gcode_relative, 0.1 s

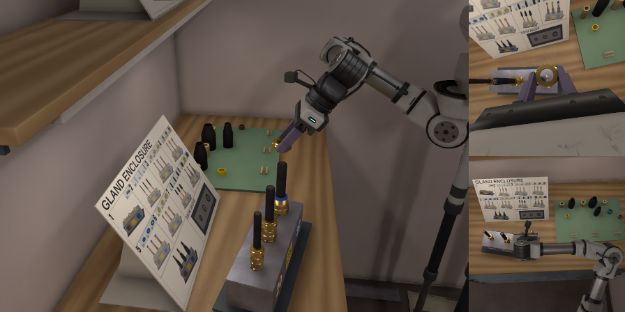R 666 267 260, 57 5 -82, 9 -100 0, 41. Base. Camera 563 1127 708, 22 -84 -49, -97 -24 -1

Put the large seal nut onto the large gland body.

G91 G1 X-2.5 Y9.1 Z-5.1 A0.4 B-0.1 C3.3 S31.3
